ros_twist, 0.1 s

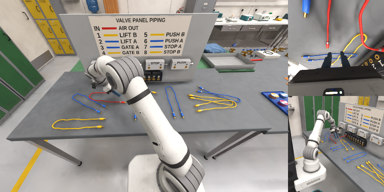R 552 295 73, 5 -52 -85, 100 9 0, 28. Base. Head -3 46. Camera 4 145 597, 70 -4 -72, -6 -100 0

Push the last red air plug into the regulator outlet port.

twist: {linear: {x: -0.082, y: -0.004, z: -0.067}, angular: {x: 0.00, y: -0.01, z: -0.69}}
gripper: {position: 0.028}
cmd_vel: {linear: {x: 0.000, y: 0.000}, angular: {z: 0.00}}
head: {pan: 0.00, tilt: 0.00}
